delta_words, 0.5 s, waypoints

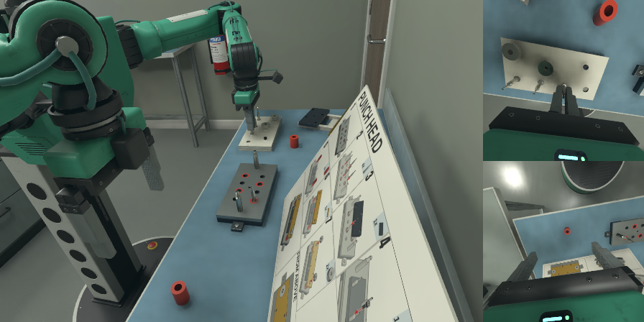R -172 241 287, 0 100 0, 26 0 97, 110. L -22 407 834, -1 100 0, -27 0 -96, 7. Base. Camera 454, -7 54 84, 99 13 0

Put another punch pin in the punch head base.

R right 0 L left 2 up 22 near 14 tipaway 0 close 6 B500500500
